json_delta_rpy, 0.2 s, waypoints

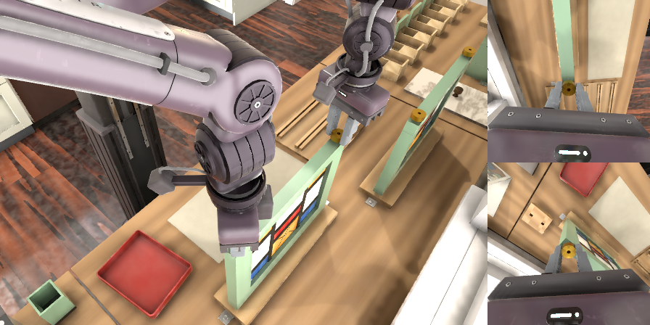R 446 -141 281, 0 0 -100, -71 70 0, 24. L 445 145 281, 0 0 -100, -99 17 0, 24. Base. Camera 615 -325 766, -41 48 -77, 76 65 0

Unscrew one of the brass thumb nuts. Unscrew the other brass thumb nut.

{"right": {"position": {"x": -0.1, "y": 0.1, "z": 0.0}, "rotation": {"roll": 0.0, "pitch": 0.0, "yaw": 27.5}, "grip": 0.00}, "left": {"position": {"x": -0.1, "y": 0.1, "z": 0.3}, "rotation": {"roll": 0.0, "pitch": 0.1, "yaw": 27.5}, "grip": 0.00}, "base": {"forward": -0.1, "left": 0.0, "turn_left": 0.0}}
